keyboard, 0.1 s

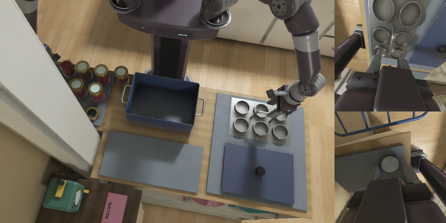R -488 1043 644, 0 100 0, 17 0 99, 66. L 456 942 417, -17 99 3, -17 1 -98, 46. Base. Camera 1080, 4 92 39, 100 -4 0

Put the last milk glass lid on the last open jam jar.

R> f3 w1
